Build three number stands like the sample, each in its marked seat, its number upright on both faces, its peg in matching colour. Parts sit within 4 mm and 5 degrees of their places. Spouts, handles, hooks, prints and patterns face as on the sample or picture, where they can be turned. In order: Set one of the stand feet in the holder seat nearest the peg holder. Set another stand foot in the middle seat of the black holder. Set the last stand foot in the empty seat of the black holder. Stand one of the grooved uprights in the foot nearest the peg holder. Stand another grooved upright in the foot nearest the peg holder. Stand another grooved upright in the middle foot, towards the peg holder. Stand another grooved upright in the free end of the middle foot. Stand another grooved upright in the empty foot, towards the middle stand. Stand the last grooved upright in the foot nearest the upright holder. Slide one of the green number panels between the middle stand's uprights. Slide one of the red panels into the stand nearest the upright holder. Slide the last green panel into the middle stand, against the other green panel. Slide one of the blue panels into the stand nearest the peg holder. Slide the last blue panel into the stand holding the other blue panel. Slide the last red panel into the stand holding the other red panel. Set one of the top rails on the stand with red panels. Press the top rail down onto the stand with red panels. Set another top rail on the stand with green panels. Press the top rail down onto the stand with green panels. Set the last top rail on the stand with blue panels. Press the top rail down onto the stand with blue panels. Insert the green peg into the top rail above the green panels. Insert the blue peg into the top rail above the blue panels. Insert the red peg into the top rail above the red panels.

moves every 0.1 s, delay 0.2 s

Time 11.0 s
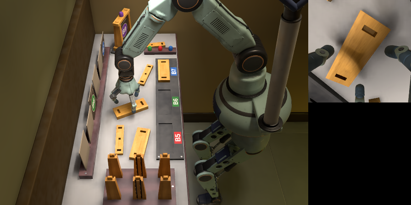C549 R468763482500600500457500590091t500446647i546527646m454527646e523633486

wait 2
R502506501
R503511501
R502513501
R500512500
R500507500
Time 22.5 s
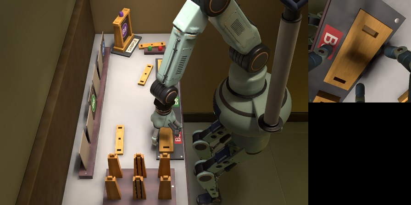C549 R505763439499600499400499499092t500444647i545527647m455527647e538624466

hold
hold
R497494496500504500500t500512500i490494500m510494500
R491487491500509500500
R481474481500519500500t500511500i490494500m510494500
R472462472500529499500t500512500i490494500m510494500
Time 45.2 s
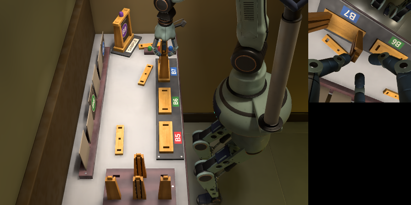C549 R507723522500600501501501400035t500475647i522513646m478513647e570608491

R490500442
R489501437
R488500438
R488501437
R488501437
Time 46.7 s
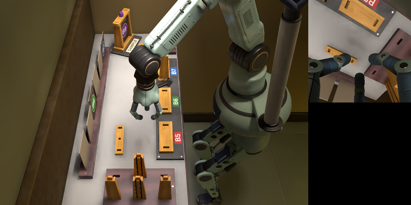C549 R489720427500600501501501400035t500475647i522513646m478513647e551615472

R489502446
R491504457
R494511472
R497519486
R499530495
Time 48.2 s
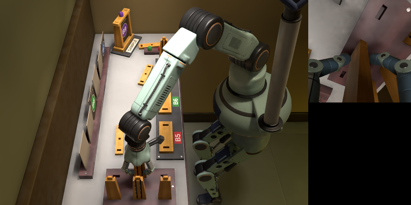C549 R483752393500600501501501400035t500475647i522513646m478513647e532639445

hold
Rt500505500i496497500m505497500
hold
R500500500t500505500m505497500
Rt500505500i496498500m505497500
Ri496498500
Rt500501499i499499499m502498499
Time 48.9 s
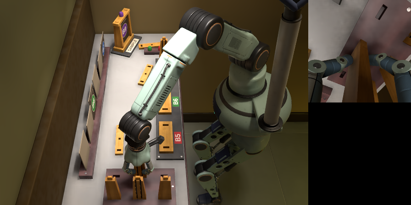C549 R483752393500600500501500400026t500480647i518511646m482510647e532639445

Rt500505497i496497497m505496496
Rt500506497i495496497m506495496
R500497500i496496498
R500491500t500506498i498496499m502496499
R501484502t500507497
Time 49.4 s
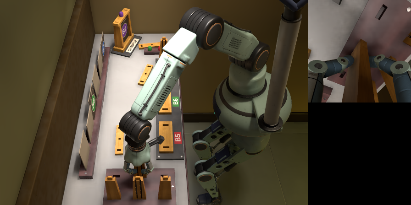C549 R483752393500600500501500400019t500481646i514510645m487509645e532639445

R501479506m501495499
R503480516
R506488528
R509495541t500506498i500495499m501495499
R512498552
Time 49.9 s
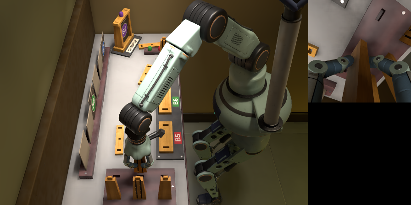C549 R484744396500600500501500400018t500481646i514509645m488509645e535634449

R513499557
R514500559
R514500560t500507497i500496500m499495499
R513500560
R513500559
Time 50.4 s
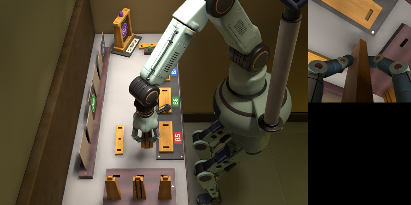C549 R490743423500600500501500400018t500480647i514508645m488508646e541622465

R513500559
R514499560
R514499559
R513500560
R513500559
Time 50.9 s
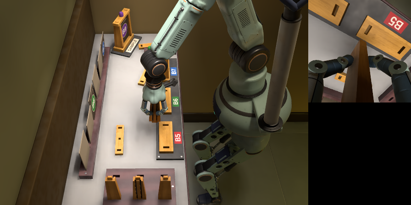C549 R497743456500600500501500400018t500480647i514508646m487508646e550615479

R512500558
R513500558
R512501554
R509502543
R505504530
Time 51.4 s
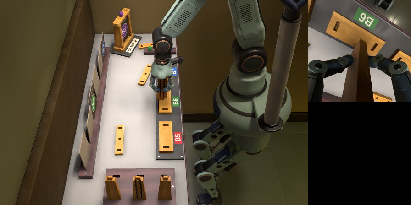C549 R504743488500600500501500400018t500480647i514508646m487508646e558611489

R503506518
R501506508
R500504502
R500503500
hold
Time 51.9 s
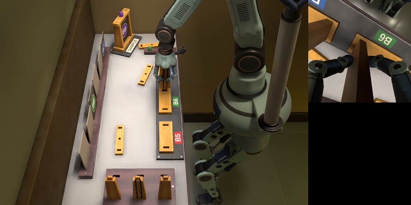C549 R508745502500600500501500400018t500480647i514508646m487508646e557611492

hold
hold
R499500499
hold
R499500499500499499500
R499500499
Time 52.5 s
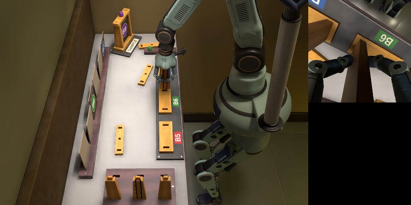C549 R508746502500600501501501400018t500480647i514508646m487508646e556612492

R499504499
R500507499
R500510500
R500511500
R500513500
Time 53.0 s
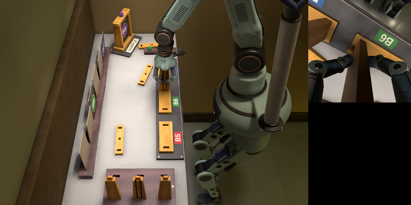C549 R507748502501600501502501400018t500480647i514508646m487508645e554612492

R501515500t500506498i497498498m504497498
R501518500
R500520500
R500517500
R501514499
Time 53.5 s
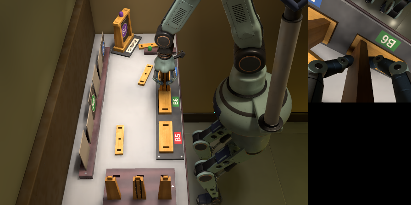C549 R507751502500600501502501400017t500481647i513509645m488509645e551614493

R500511499
R500507499
R500503499
R500499500
R500499500
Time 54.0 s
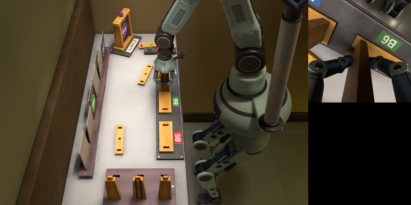C549 R507751502500600501502501400016t500481647i512509645m489509645e551614493

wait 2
R500501500t500503499i500499500m501498500
Rt500501500i500501500m501500500
Rt500498500i502501500m498501500
R500500500t500496500i504502500m496502500
R500495500t500494499i507503500m491504500
R500488500i507502501m491503501
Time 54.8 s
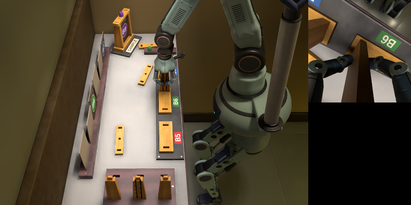C549 R507751502501600501502501400018t500479647i512510644m489510645e551614493

R500476500t500498500i506501502
R501464500m496501501
R501455500t500501500i503501501m498500501
R500452499
R498458495
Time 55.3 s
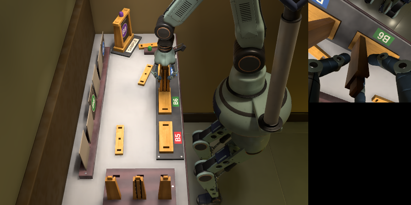C549 R507738502500600501502501400033t500474647i520512646m479513646e561610491

R495467488
R491480474
R486491461
R481498450
R478500442
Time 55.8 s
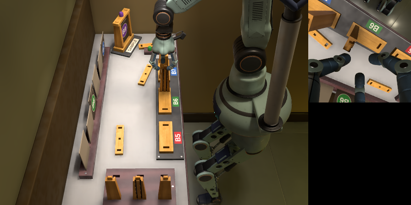C549 R505721494500600501502501400034t500475647i522513646m479513647e575607489

R478501440
R478501438
R478501437
R477501437
R477501439
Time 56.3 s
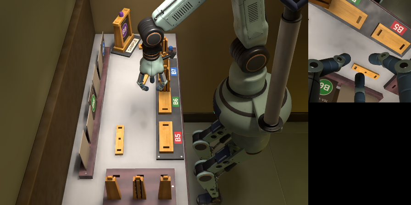C549 R493720462501600502502502400034t500475647i522513646m479513647e564609486

R477501438
R478501439
R478501438
R477501438499501501500
R477501439
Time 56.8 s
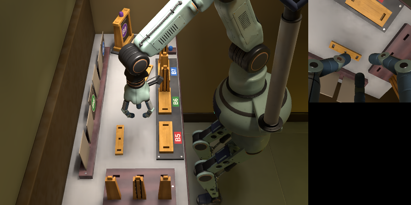C549 R481720429501600501502501400034t500475647i522513646m479513647e548617473

R478501439
R478501438
R477501438
R477501439
R480502446
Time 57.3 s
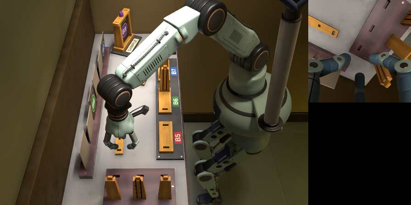C549 R470720396501600501501501400034t500475647i522513646m479513647e534632453

R483503456
R488509471
R493518483
R497530493
R499540499
